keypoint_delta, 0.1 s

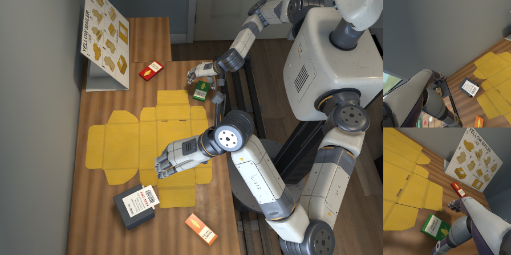R 103 1183 851, -1 100 0, -95 -1 30, 96, tips 15 -12 123, 21 106 124, 4 106 125, -13 107 122, -28 104 102. L 15 805 330, 0 100 0, 100 0 8, 96, tips 15 12 123, 21 -106 124, 4 -106 125, -13 -107 122, -28 -104 102. Camera 1256, 4 88 47, 100 -5 0

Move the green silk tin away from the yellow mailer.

R502502500501499499501501500t500500500i500500500m500500500r500500500l500500500 L500500500500500499500500500
